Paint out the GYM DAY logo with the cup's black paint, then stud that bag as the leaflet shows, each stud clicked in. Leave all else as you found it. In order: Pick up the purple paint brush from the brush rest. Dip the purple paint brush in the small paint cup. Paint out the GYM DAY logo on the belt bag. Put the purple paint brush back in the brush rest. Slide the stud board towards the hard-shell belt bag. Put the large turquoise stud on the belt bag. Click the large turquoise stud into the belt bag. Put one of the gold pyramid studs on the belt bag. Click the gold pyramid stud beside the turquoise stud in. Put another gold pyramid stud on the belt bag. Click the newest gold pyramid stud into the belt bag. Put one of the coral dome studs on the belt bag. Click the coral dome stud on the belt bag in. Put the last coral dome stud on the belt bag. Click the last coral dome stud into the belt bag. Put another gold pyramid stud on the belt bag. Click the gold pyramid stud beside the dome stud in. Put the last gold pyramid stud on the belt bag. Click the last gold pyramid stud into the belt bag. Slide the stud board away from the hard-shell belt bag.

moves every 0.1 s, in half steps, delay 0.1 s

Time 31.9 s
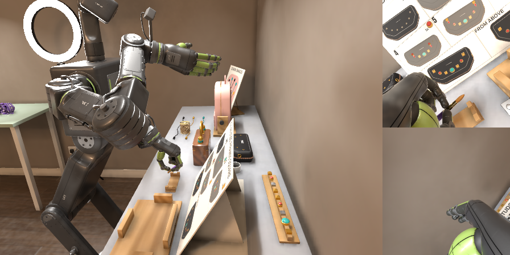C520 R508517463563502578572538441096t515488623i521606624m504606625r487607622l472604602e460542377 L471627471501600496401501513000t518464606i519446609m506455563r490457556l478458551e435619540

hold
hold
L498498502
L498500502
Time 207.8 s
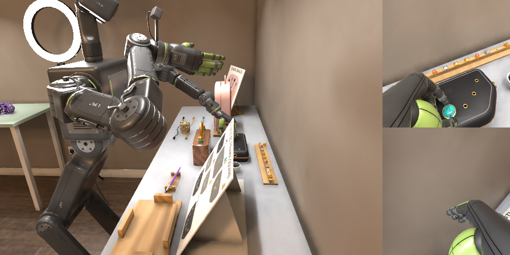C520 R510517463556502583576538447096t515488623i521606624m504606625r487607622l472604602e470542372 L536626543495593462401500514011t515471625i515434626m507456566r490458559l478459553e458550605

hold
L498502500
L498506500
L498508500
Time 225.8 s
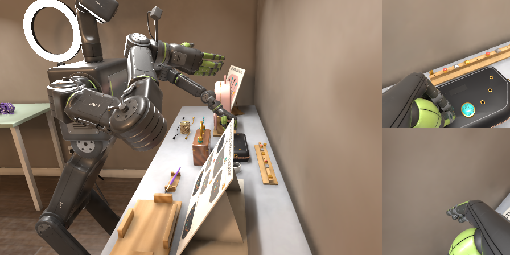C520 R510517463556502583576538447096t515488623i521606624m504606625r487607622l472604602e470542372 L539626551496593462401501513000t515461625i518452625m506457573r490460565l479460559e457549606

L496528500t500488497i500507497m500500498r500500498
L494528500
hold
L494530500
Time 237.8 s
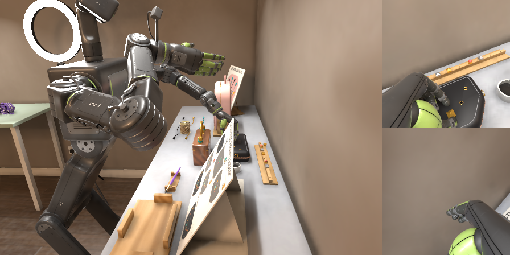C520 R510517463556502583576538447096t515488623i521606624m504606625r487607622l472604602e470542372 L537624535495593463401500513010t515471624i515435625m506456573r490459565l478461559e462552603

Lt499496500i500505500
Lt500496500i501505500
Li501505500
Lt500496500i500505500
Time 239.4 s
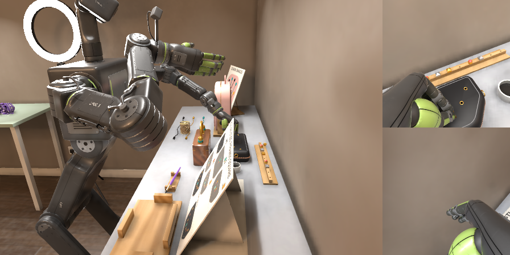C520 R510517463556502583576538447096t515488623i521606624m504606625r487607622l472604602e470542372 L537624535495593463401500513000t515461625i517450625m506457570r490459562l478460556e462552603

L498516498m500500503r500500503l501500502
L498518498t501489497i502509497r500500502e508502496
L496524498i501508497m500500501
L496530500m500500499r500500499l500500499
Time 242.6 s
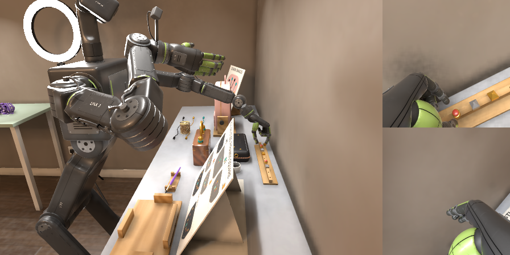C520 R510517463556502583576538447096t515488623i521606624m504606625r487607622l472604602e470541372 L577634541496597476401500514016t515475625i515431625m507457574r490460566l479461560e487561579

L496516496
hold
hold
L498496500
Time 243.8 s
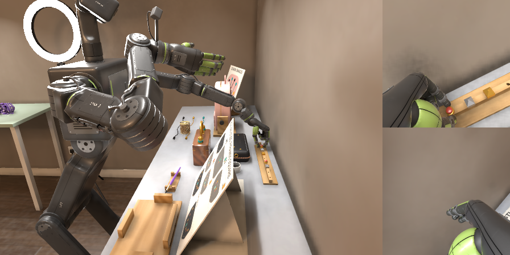C520 R510517463556502583576538447096t515488623i521606624m504606625r487607622l472604602e470541372 L576637540497597476401500514004t515467625i515439626m507457574r490460566l479461560e487562578

Lt500493497i501507497m500500499r500500499l500500499
Lt501489496i502511496m500500497r500500497l500500497
Lt501487496
L498494498t501488496m500500497r500500497l501500497
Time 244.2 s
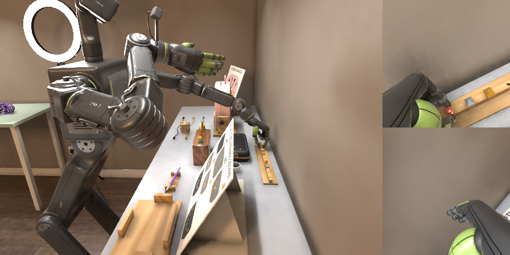C520 R510517463556502583576538447096t515488623i521606624m504606625r487607622l472604602e470541372 L576637540497597476401500514002t515466624i516440625m507457572r490460564l479460558e487562578

L496480498m500500497r500500497e502484504
L494462500m500500497l501499498
L488446504i501511496m500500497r500500497l500500498
L478436510
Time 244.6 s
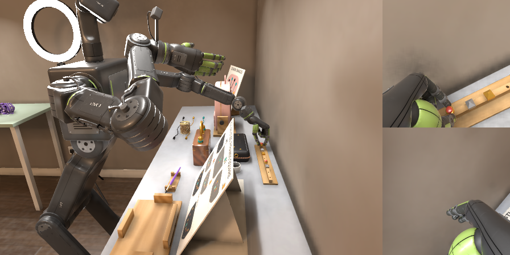C520 R510517463556502583576538447096t515488623i521606624m504606625r487607622l472604602e470541372 L576634541497597476401500514002t515465624i516440625m507456569r490460561l479460555e486559580

L464438520t502489497m500500497r500499497l500500498
L450452531
L435472543m500500497r500499498l500499498
L425488549
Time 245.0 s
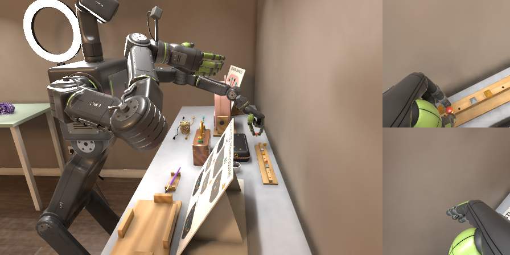C520 R510517463556502583576538448096t515488623i521606624m504606625r487607622l472604602e470541372 L568621547497597476401500513002t515465624i516440625m507456566r490459558l479460553e476551593

L421498551
L423500551500500500500m500499498r500499499l500499499
L431500545e440482537
L442500535500498502500
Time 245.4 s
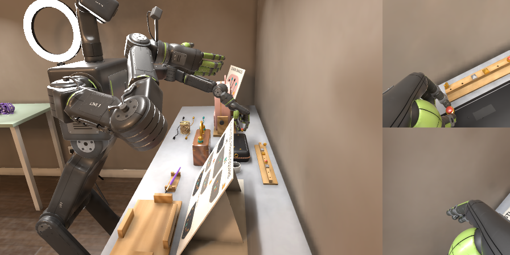C520 R510517464556502583576538448096t515488623i521606624m504606625r487607622l472604602e470542372 L551621558497597476401501513003t516465624i516440625m507456563r490458557l478459551e461548604

L464506520r499499499
L480514510
L490510504
hold
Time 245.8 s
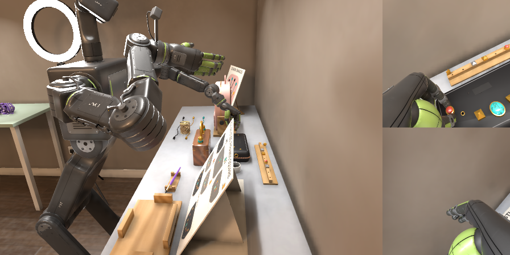C520 R510517463556502583576538447096t515488623i521606624m504606625r487607622l472604602e470542372 L545623563497597476401500512003t516465624i516440625m507455562r490457556l478458551e457547606

hold
hold
L498502488
L498508480
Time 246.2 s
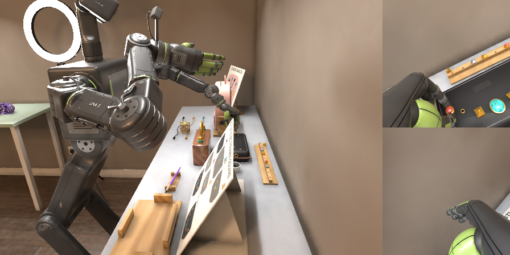C520 R510517463556502583576538447096t515488623i521606624m504606625r487607622l472604602e470542372 L544623563497597476401500512003t516465624i516440625m507455562r490457556l478458551e457547606

L498512478
L498512482
L496512488
L498510494
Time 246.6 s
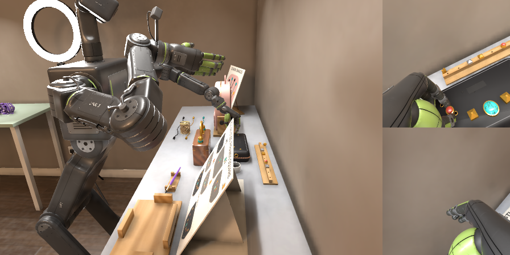C520 R510517463556502583576538447096t515488623i521606624m504606625r487607622l472604602e470542372 L544626559497597476401500512003t516465624i516440625m507455562r490457556l478458551e459549605

L498508496
L498506498
L498506498
hold
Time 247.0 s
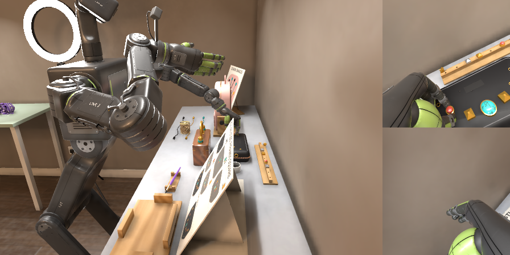C520 R510517463556502583576538447096t515488623i521606624m504606625r487607622l472604602e470542372 L544628558497597476401500512003t516466624i516440625m507455562r490457556l478458551e460549605

hold
hold
L496498500t499489496
L496492500
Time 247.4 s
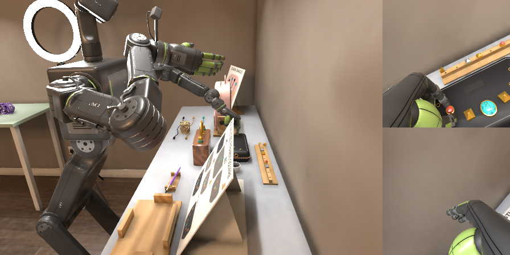C520 R510517463556502583576538448096t515488623i521606624m504606625r487607622l472604602e470542372 L544628558497597476401500512003t517466624i516440625m507455562r490457556l478458551e460549605

L498496498
L498500496
L496504496
L496506498
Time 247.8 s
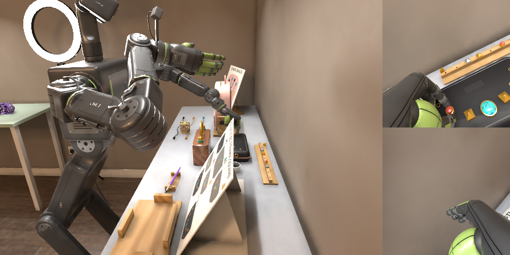C520 R510517463556502583576538447096t515488623i521606624m504606625r487607622l472604602e470542372 L544628558497597476401500512003t515466624i516440625m507455562r490457556l478458551e460549605

hold
hold
L498502498
hold
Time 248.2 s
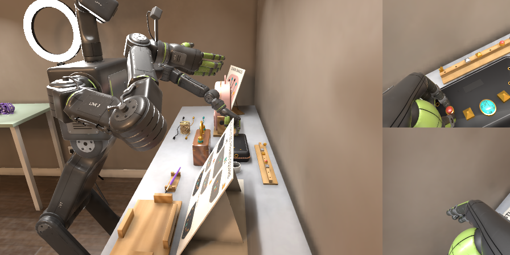C520 R510517463556502583576538447096t515488623i521606624m504606625r487607622l472604602e470542372 L544628558497597476401500512003t515465624i516440625m507455562r490457556l478458551e460550605

Lt500492498i501508498
Lt500497499i500503499
Lt500501500i500499500
Lt500503500i500497500
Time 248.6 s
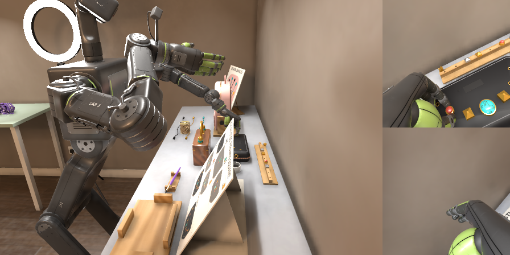C520 R510517463556502583576538447096t515488623i521606624m504606625r487607622l472604602e470542372 L544629558497597476401500512003t515466624i515439625m507455562r490457556l478458551e460550605

Lt500503500
hold
Lt500502500
Lt500503501
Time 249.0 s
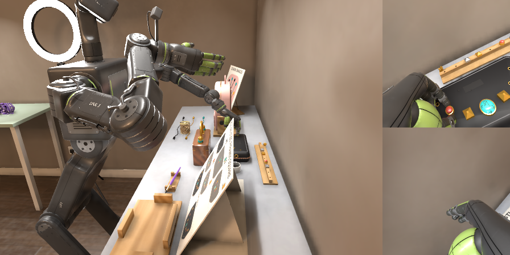C520 R510517463556502583576538447096t515488623i521606624m504606625r487607622l472604602e470542372 L544629558497597476401500512007t515468624i516437625m507455562r490457556l478458551e460550605

L498496500
L498488498
L498478498t500502500
L500474496m500501503r500501502l500501502
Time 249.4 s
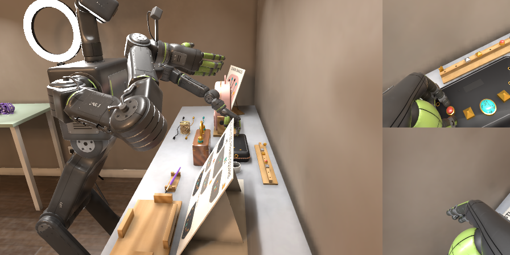C520 R510517463556502583576538447096t515488623i521606624m504606625r487607622l472604602e470542372 L544628558497597476401500512009t515470624i516437625m507455562r490457556l478458551e459549605

L500478496i500499500m500501504r500501504l500501503
Lt500501500m500501508r501503505l501502506
Lm499500505r500501506l501501504
Ll500500503
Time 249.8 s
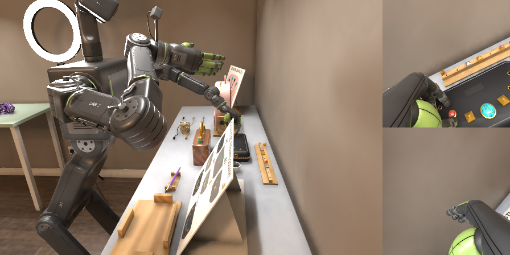C520 R510517463556502583576538447096t515488623i521606624m504606625r487607622l472604602e470542372 L544624558497597476401500512010t515471624i516436625m507457567r490459560l478460554e459548605

Lm500500502r500499503l500500502
L498496498m500500502r500500502
Lm500500502r500500502
Lm500500502l501500501
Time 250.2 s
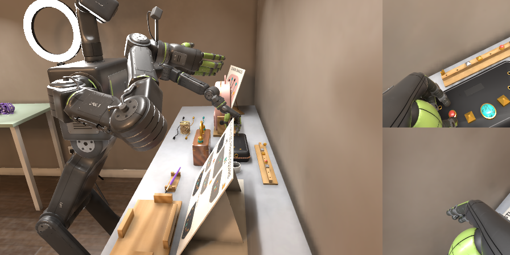C520 R510517463556502583576538447096t515488623i521606624m504606625r487607622l472604602e470542372 L545624558497597476401500512010t515471624i516435625m506457571r490459565l478460558e459548605

L500496496m500500502r500500501
Lm500500502
L498496498l500501501
hold
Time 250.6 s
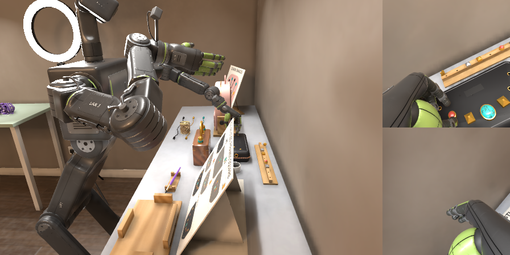C520 R510517463556502583576538447096t515488623i521606624m504606625r487607622l472604602e470542372 L545624558497597476401500512010t515471624i516435625m506457574r490460566l479460559e459548605

hold
Lt500496500i500504500
L498498498
Lt500496500i500504500
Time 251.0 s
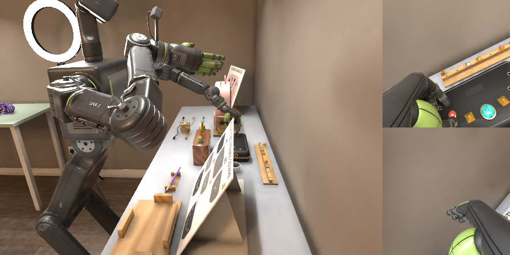C520 R510517463556502583576538447096t515488623i521606624m504606625r487607622l472604602e470542372 L545624558497597476401500512009t515471624i516436625m506457574r490460566l479461560e459548605

Lt500496500i500505500
Lt500496500
Lt500496500i501505500
Lt500496500i501505500
